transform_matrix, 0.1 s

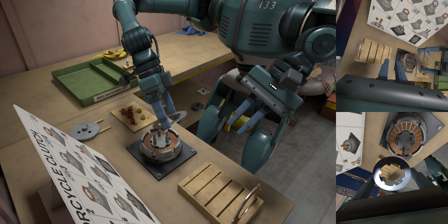R 474 33 163, -5 50 -87, -75 -60 -29, 96. L 427 205 213, 51 -30 -81, -1 -94 35, 18. Base. Camera 784 379 515, -54 -61 -58, -74 67 -1
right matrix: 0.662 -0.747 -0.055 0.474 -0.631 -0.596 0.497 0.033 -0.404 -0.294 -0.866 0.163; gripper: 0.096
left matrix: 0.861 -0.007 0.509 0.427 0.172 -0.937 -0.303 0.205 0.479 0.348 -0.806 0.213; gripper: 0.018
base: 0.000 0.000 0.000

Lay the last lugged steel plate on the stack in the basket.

right matrix: 0.772 -0.635 -0.043 0.473 -0.605 -0.753 0.260 0.014 -0.197 -0.175 -0.965 0.148; gripper: 0.087
left matrix: 0.860 -0.003 0.511 0.426 0.061 -0.992 -0.108 0.260 0.507 0.124 -0.853 0.190
